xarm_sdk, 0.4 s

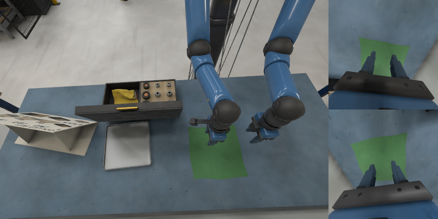R 629 -121 151, 5 1 -100, -100 -6 -5, 45. L 617 60 152, 6 -1 -100, 100 6 6, 43. Base. Camera 824 -290 788, -46 -5 -89, -3 100 -4
right.set_servo_cartesian([629.4, -121.3, 151.1, -177.0, 0.1, -86.4])
right.set_gripper_position(404)
left.set_servo_cartesian([617.3, 59.7, 152.1, 176.6, 0.7, 93.5])
left.set_gripper_position(388)
base.move(0.0, 0.0, 0.0)

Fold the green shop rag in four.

right.set_servo_cartesian([656.8, -149.1, 152.8, -180.0, 0.0, -85.6])
left.set_servo_cartesian([643.0, 34.1, 153.6, 179.9, 0.0, 94.4])
left.set_gripper_position(415)
